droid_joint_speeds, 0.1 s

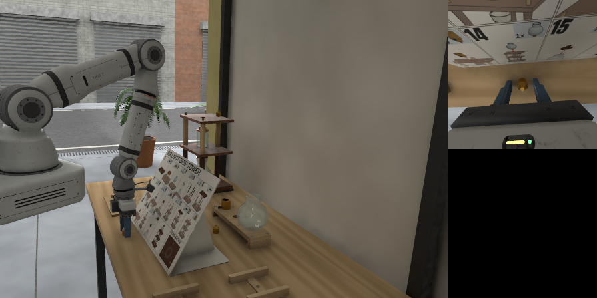R joints 10 63 137 0 -20 16, 337 -47 736, 0 0 -100, -43 -90 0, 44. Torso joints 599. Base. Camera -410 -984 1293, 79 57 -22, 59 -81 3

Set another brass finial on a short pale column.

[0.00, 0.00, 0.00, 0.00, 0.00, 0.00, 0.89, 0.000, 0.000, 0.000, 0.00]
